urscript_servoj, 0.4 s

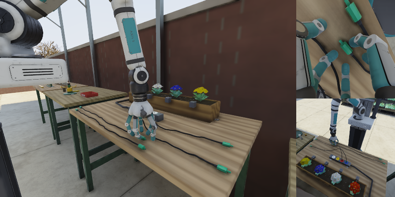R joints 32 46 123 -12 9 -111, 394 -221 833, 0 -4 -100, -1 100 -4, 82, tips 0 -62 147, 23 -7 148, 25 34 146, -25 34 146, -23 -7 148. Torso joints 791. Base. Camera 27 -643 1119, 68 70 -22, 72 -70 -3
servoj([0.5638, 0.8045, 2.1532, -0.2110, 0.1655, -1.9345])
rq_move(123)
set_thumb([0.000, -0.062, 0.147])
set_index([0.023, -0.007, 0.148])
set_middle([0.025, 0.034, 0.146])
set_ring([-0.025, 0.034, 0.146])
set_little([-0.023, -0.007, 0.148])
set_torso([0.791])
set_base([0.000, 0.000, 0.0000])

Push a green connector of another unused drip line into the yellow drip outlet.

servoj([0.5435, 0.8370, 2.1467, -0.2513, 0.1420, -1.8825])
rq_move(121)
set_thumb([0.000, -0.063, 0.147])
set_index([0.018, -0.006, 0.148])
set_middle([0.025, 0.035, 0.146])
set_little([-0.018, -0.006, 0.148])
